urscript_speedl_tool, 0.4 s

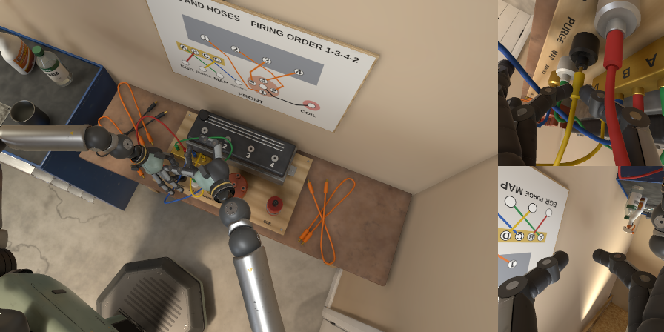R -146 915 340, -47 26 84, -76 36 -54, 26, tips 0 -23 145, 23 100 132, 0 21 147, -23 102 130. L -259 1213 357, 59 80 -9, -2 13 99, 5, tips 0 7 143, 23 -78 145, 0 -16 146, -23 -78 145. Base. Camera 1309, 0 96 29, 100 0 0

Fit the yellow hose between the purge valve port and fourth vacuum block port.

speedl(in_tool([0.000, 0.000, 0.000, 0.00, 0.00, 0.00]), a=5) # right
rq_move(202) # right
set_thumb([0.000, 0.000, 0.000]) # right
set_index([0.000, 0.000, 0.000]) # right
set_middle([0.000, 0.000, 0.000]) # right
set_ring([0.000, 0.000, 0.000]) # right
speedl(in_tool([0.004, 0.004, 0.001, 0.00, 0.00, 0.00]), a=5) # left
rq_move(255) # left
set_thumb([0.000, -0.012, -0.014]) # left
set_index([0.000, 0.000, 0.000]) # left
set_middle([0.000, 0.010, -0.023]) # left
set_ring([0.000, 0.000, 0.000]) # left
set_base([0.000, 0.000, 0.000])
